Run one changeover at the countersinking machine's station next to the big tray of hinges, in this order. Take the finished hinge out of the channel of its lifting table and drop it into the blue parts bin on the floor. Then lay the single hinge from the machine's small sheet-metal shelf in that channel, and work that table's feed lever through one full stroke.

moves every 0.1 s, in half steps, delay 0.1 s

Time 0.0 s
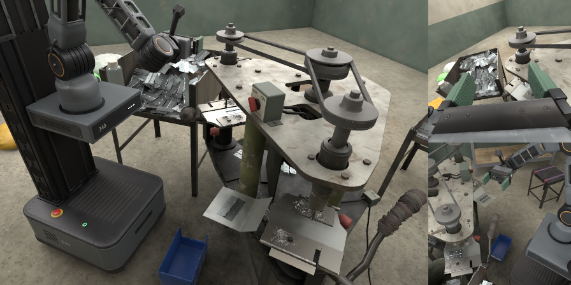C536 R479571486531507595595507469094e405518475

hold
R500504500
R500516500e500516500
R500530500e500532500
R500544500e500542500
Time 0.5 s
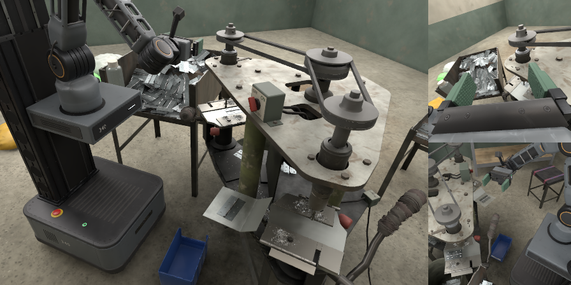C536 R479575486531507595595507469094e405521474

R500552500e505544497
R500550500e505544497
R500542500e500542500
R500540500e500542500
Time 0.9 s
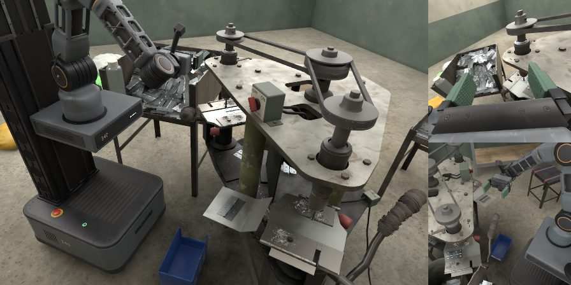C536 R479584486531507595595507469094e406528474

R500540500e500542500
R500540500e500542500
R500540500e500542500
R500542500e500542500
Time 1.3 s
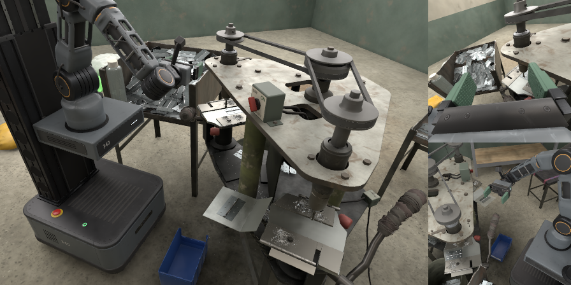C536 R479594486531507595595507469094e406539474

R500538500e498540502
R500526500e493538505
R500510500
hold
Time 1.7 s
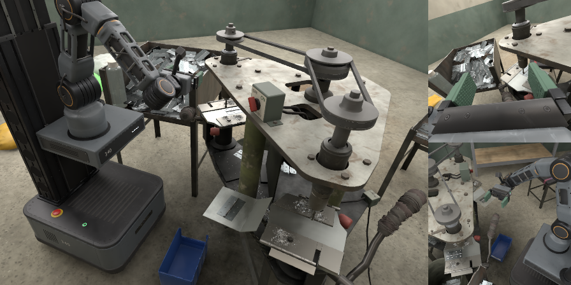C536 R479599486531507595595507469094e405546475

hold
hold
hold
R501506504497502504460
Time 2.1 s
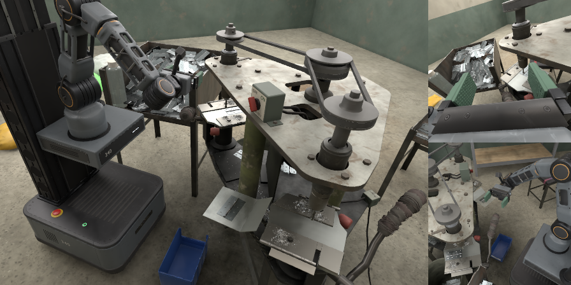C536 R479599486531507595595507469094e405546475

R504510509493506507460
R506516520486512511460
R507524528481516515460
R508528532476520518460
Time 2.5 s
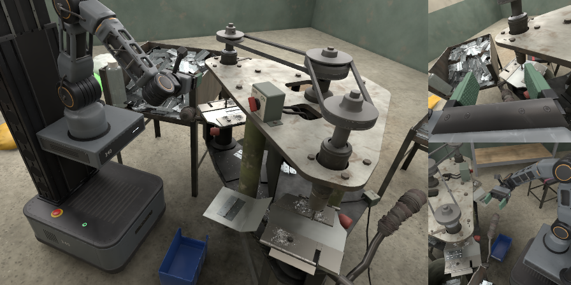C536 R480602489536516592592510463077e403545477

R510530533474522517460
R510532534473522515460
R510532534473522515460
R508532534471524515460
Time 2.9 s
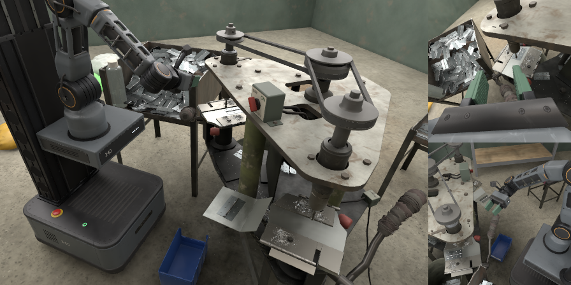C536 R482609496546537581584512447041e395543483

R508532534471524513463
R507532536471524511500
R507534536470524508500
R508534534471522504500
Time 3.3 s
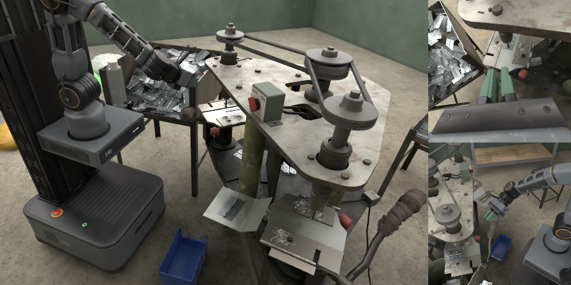C536 R484616505555559559571504430001e386541488

R508536534469522504500
R507536536469522500500
R507538538470524496500
R509540536469522492500
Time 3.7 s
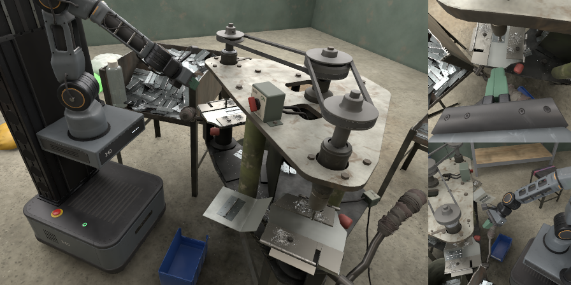C536 R486623511561569538560490421000e384541489

R510542534469520490500
R507538526477516491500
R506526520488512489500
R507518516492508488500
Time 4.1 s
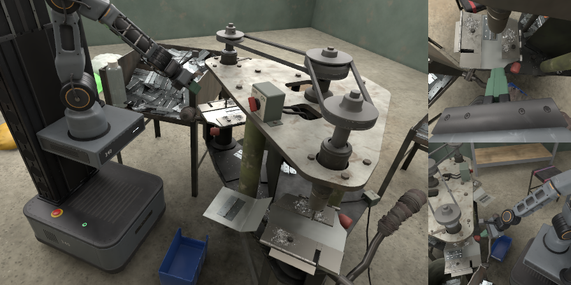C536 R487631518569570516548471417000e389542491

R507518518494506489500
R507522516494506491500
R514536521491510486500
R526556532492516476500
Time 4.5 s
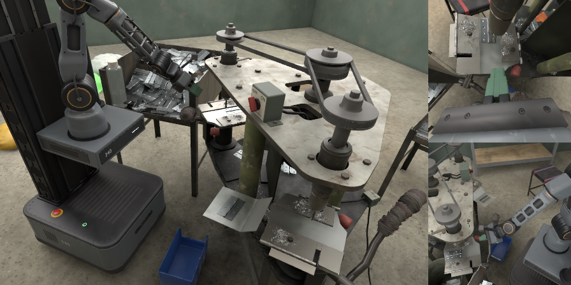C536 R489637522577563507540461417000e398543496

R539566538501520472500
R550562536511520474500
R555548529520518481500
R555532523525516489500
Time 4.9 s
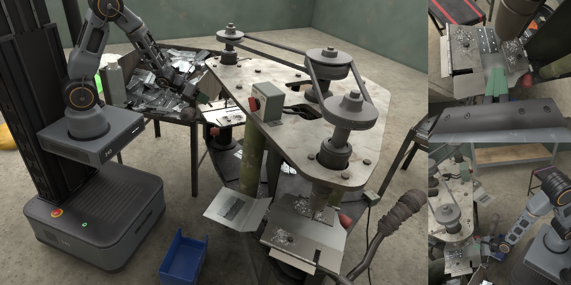C536 R498649529587550499522459411000e414550506

R544516515524512494500
R529508508517508497500
R516502503510504500500
hold
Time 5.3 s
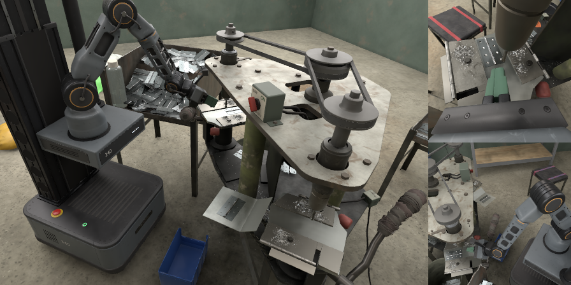C536 R506652532588547499513472405000e423556511

hold
R509506504
R523510509
R538518514
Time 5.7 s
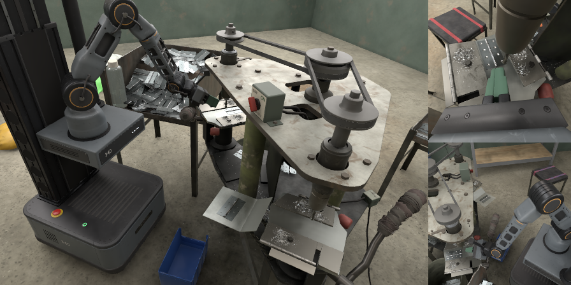C536 R509654533588547499513473405000e425558512

R548520515
R546522517
R536520513
R523516509
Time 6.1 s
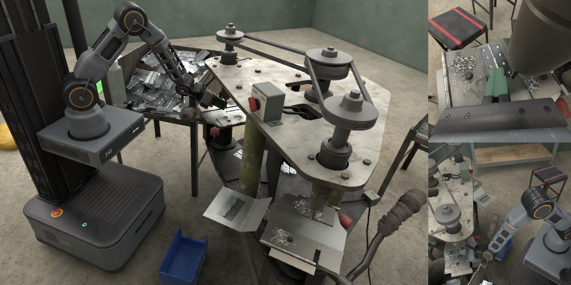C536 R518658536588547499513473405000e431564514

R509512504
R496508499
R485508493499500504500
R464508485498502508500
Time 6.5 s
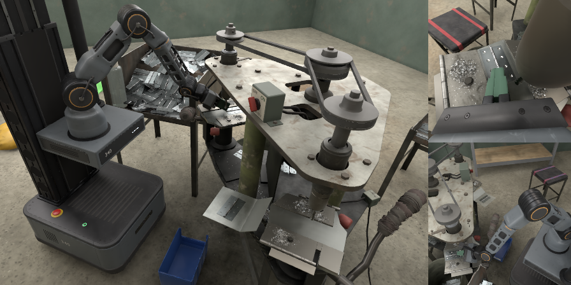C536 R518659536588548499513473405000e432565515

R447508477498502510500
R434508473498502512500
R430508470497504514500
R431508468497504514500
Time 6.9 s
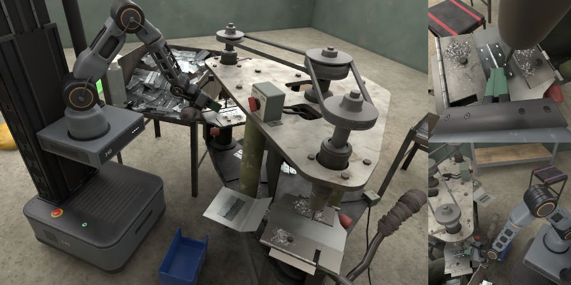C536 R506659531584553496513473405000e426559512

R436508471497504514500
R451508478
R468506486498502508524
R485496493501500506500
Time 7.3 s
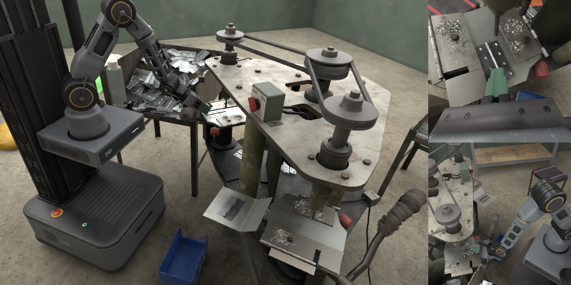C536 R496659527581558494513473405000e421555510

R496484497505500505500
R514484501515498505500
R527492505523496507500
R537498507529494510500
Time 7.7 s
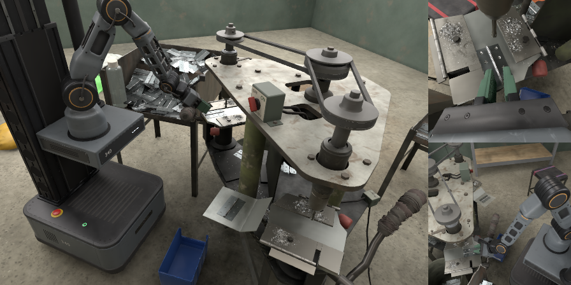C536 R498657527579561500515480403021e419553508

R537498507528494512500
R530500504520496512500
R518500501513496509500
R508500500
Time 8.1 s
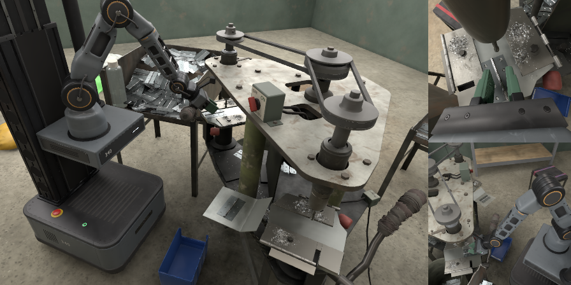C536 R505657528573567514519499402024e423554504

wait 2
R500498500
hold
R504502503498500498500
R507506505499498496500
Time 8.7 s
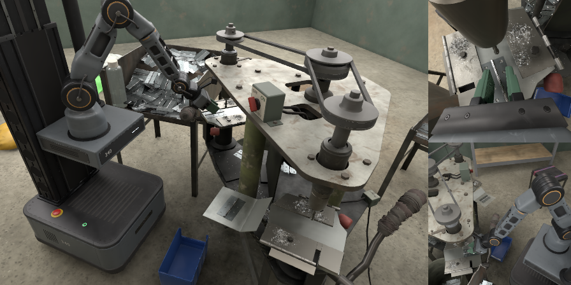C536 R505657528573567515520500402024e423554504

R509512506499496494500
R507512505500496492500
R504514503
R502512500498500498500
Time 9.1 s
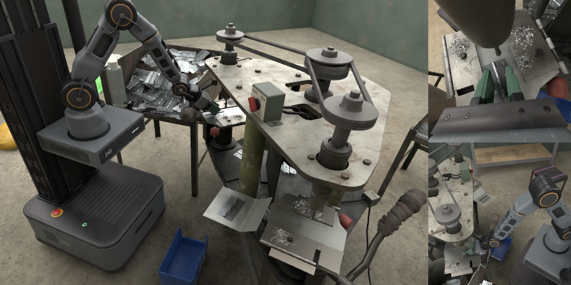C536 R507659529576564516522498402024e425556505

hold
hold
R498510500500500502476
hold
hold
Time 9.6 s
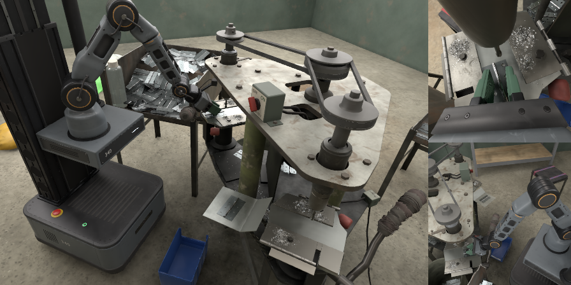C536 R507659530577562516521498402024e426557505

hold
hold
hold
hold
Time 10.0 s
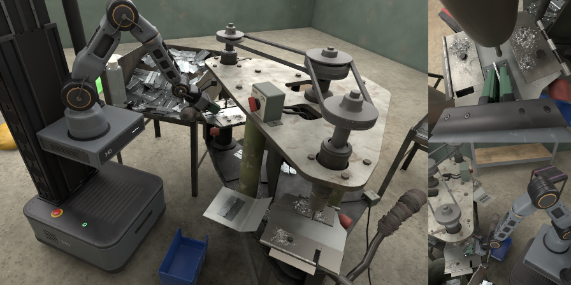C536 R507659530577562516522498402005e426557505

hold
R498506498
R496500497
R494492497
R494486497
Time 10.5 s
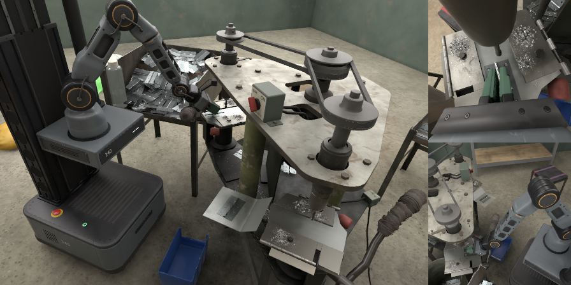C536 R507659529576563515522498402005e425556505

R496486499
R498492500
hold
hold
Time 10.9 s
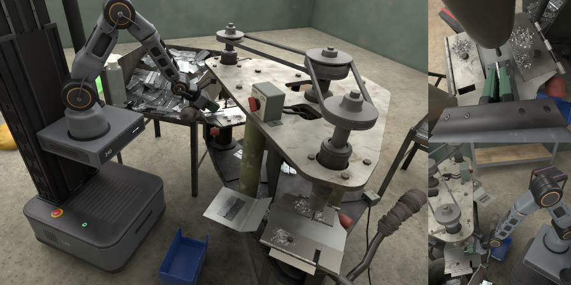C536 R506657529576563515522498402005e424555504

R489496502500500502500
R475494503503500507500
R452488505506502511500
R434484505509504516500
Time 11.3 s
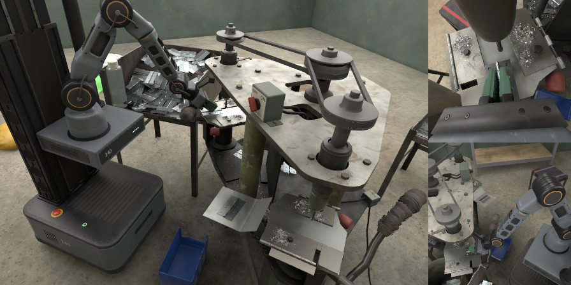C536 R503656530574565516521500402005e422554504

R416482500510504524500
R412484493509504528500
R420480484506500532500
R433476479506498534500
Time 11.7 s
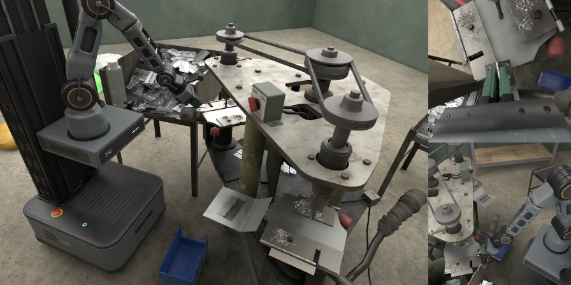C536 R485652529563576518518509402005e409547500

R441472470505496536500
R444470463505496538500
R445470448503498539500
R446474432501502539500
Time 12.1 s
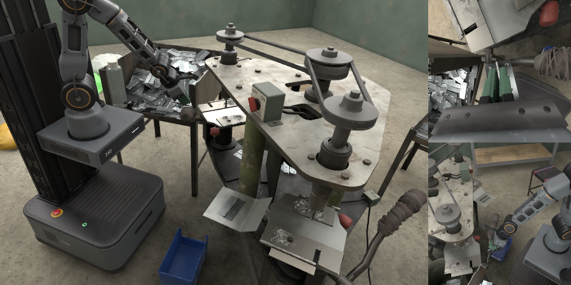C536 R471646521537590523516518403005e393542492

R454484412497506536500
R465498395494510531500
R479514386490516522500
R492526386485516513500
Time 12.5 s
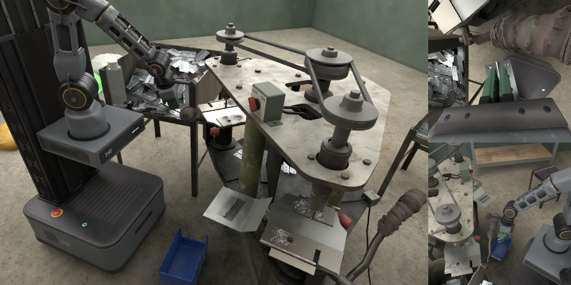C536 R464644503520596519507518402005e389542490

R499540388484516509500
R505550393485516503500
R507562400486514499500
R508574408484512497500
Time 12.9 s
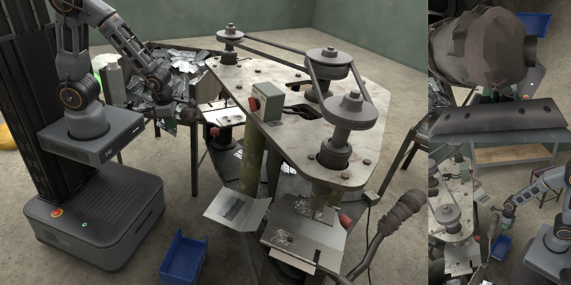C536 R464653481517598508495509400005e396543487

R511586421483508493500
R515592434484504489500
R517600442484502489500
R520604449484502487500
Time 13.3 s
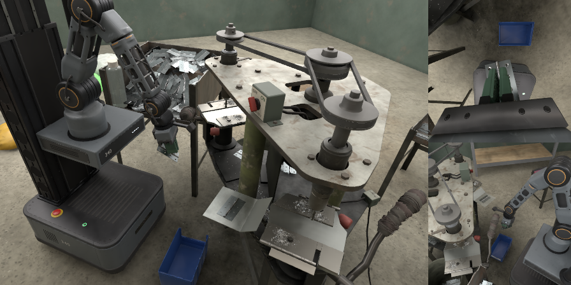C536 R467671465522597497491499400005e412548480

R519604455487500485500
R518602459491500486500
R518604461493500484500
R517604463493500484500
